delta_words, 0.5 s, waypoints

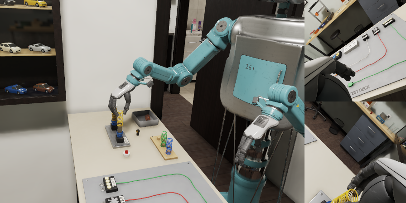R -110 489 1055, 1 100 0, -92 1 -39, 19, tips 15 29 124, 24 63 125, 7 63 125. L 349 472 743, 0 100 0, 77 0 64, 96, tips 15 12 123, 21 -106 124, 4 -106 125. Base. Camera 645, 2 38 93, 100 -6 0

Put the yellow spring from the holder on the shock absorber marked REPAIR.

R down 31 tipaway 0 close 15t501510497i499495499m500495498 L right 0 B500500500
